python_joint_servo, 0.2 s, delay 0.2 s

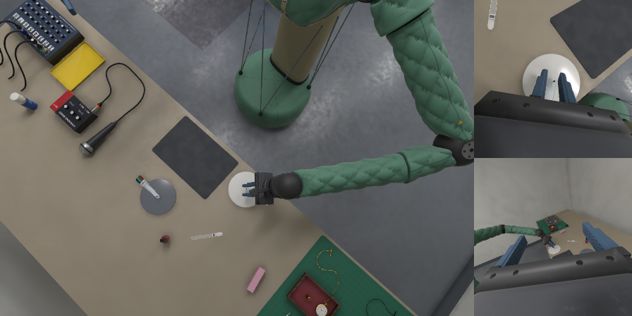R joints 44 42 -18 123 -75 54 -19, 674 -128 538, 23 97 -7, 97 -23 -3, 110. L joints 20 71 -38 114 -106 45 -11, 689 408 53, 45 -42 -79, -68 -73 0, 22. Torso joints 729. Camera 773 435 1071, -14 -13 -98, -73 69 1
right.servo_j([0.760, 0.738, -0.320, 2.153, -1.312, 0.934, -0.326])
right.gripper.move(0.110)
left.servo_j([0.353, 1.243, -0.671, 1.987, -1.857, 0.780, -0.197])
left.gripper.move(0.022)
torso.move(0.729)

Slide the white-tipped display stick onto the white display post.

left.servo_j([0.484, 1.090, -0.675, 1.826, -1.875, 0.876, -0.228])
